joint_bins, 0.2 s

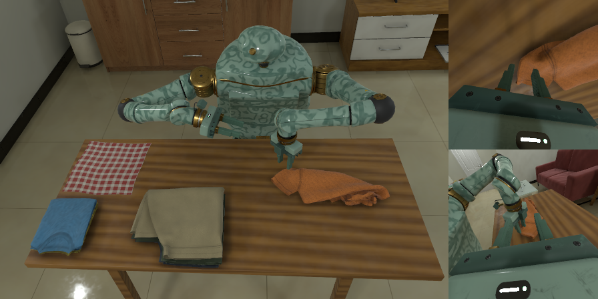R joints 83 70 -46 139 129 -38 -13, 443 -89 999, 18 96 -21, 98 -19 0, 45. L joints 127 28 -99 125 -108 97 19, 432 77 819, -1 0 -100, 72 70 0, 36. Torso joints 117. Base. Camera 1371 -23 1827, -70 -9 -70, -6 100 -7

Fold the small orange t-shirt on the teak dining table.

128 128 128 128 128 128 128 104 127 128 128 127 127 128 128 83 128 128 128 128
